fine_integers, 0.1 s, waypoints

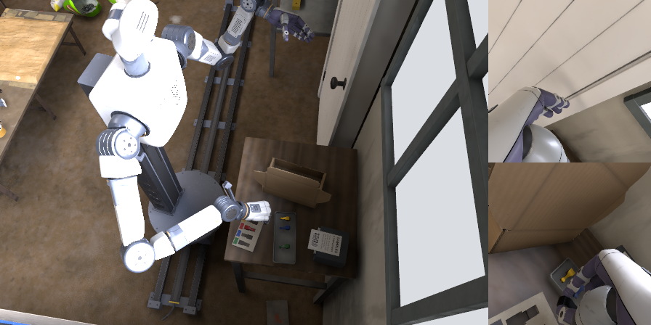R 504 -150 60, 17 4 -99, 83 54 16, 4, tips 15 34 124, 16 59 125, 7 45 63, -10 43 56, -22 42 51. L 459 406 450, 65 -73 -21, -66 -68 32, 96, tips 15 12 123, 21 -106 124, 4 -106 125, -13 -107 122, -28 -104 102. Base. Camera 637 -630 1435, -18 44 -88, 95 32 -3
50416,-14966,6022,14448,26424,1783,356,1530,3352,12400,1578,5872,12534,695,4544,6261,-996,4318,5564,-2175,4155,5109,45858,40559,45011,19501,-5018,13559,9600,1502,1196,12309,2112,-10563,12425,399,-10616,12531,-1257,-10691,12154,-2816,-10436,10223,0,0,0

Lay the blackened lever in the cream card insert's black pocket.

49705,-14704,5991,12159,28000,1447,0,1673,4484,12063,1752,4792,12181,692,4546,6253,-1009,4348,5543,-2116,4084,5235,45895,40591,44908,19499,-5018,13554,9600,1501,1196,12309,2112,-10563,12425,399,-10616,12531,-1257,-10691,12154,-2816,-10436,10223,-6,15,-4
